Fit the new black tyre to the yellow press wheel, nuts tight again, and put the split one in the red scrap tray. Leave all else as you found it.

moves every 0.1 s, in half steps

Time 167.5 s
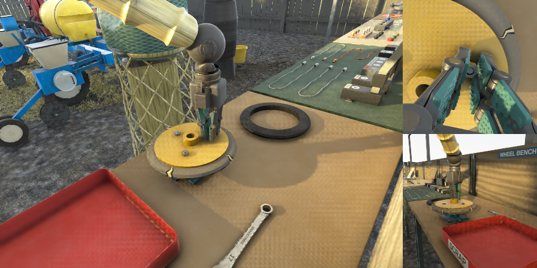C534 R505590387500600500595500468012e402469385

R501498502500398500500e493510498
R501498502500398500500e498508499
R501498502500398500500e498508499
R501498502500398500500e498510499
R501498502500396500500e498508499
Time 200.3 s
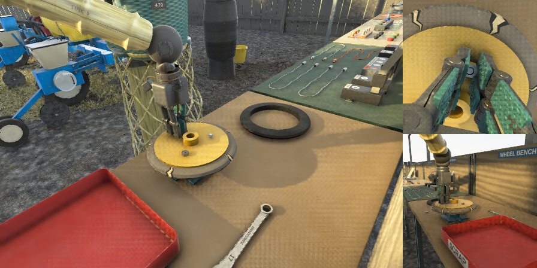C534 R480590393500600500556500583012e374477386

R500500500500398500500
R500500500500398500500e500498500
R500500500500398500500
R500500500500398500500e500498500
R500500500500396500500
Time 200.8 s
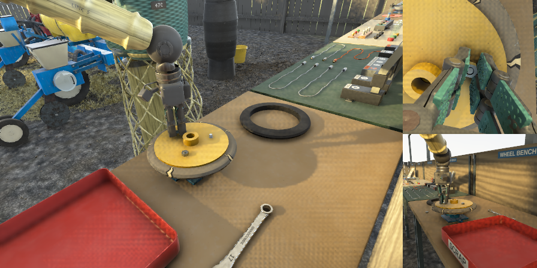C534 R480590393500600500474500597012e375475386

R500500500500396500500e500498500
R500500500500398500500
R500500500500398500500e504498501
R500500500500398500500e504500501
R500500500501398502500e502500499
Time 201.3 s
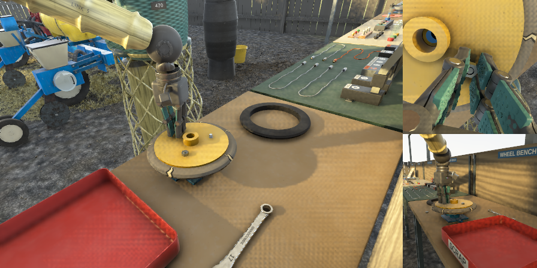C534 R480590393500600500403500525012e375474386

R500500500501398502500
R500500500500398500500e506496500
R500500500500398500500e504498501
R500500500501396502500e502498499
R500500500501396502500
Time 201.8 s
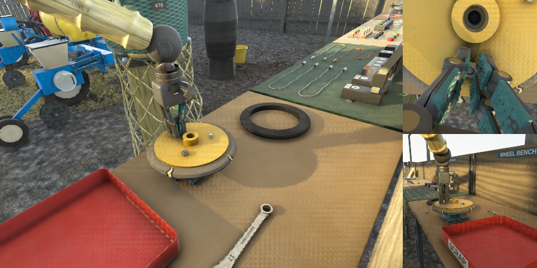C534 R480590393500600500424500435012e376473386

R500500500500402500500e500498500
R500500500500436500500
hold
hold
hold
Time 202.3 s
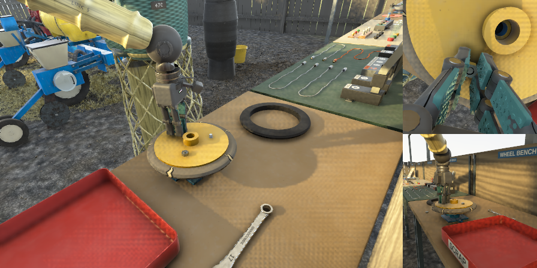C534 R480590393500600500463500407012e376473386

R500500500500500500512
hold
hold
hold
R501500502501520502500
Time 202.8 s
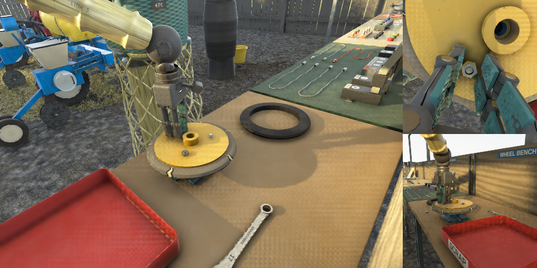C534 R480590393500600500461500408025e376473386

R501500502501560502500e502502499
R502498501500590500500e500506500
R501500502500600500500e494504500
R500500500500602500500e500504500
R500500500498602501500e500502500
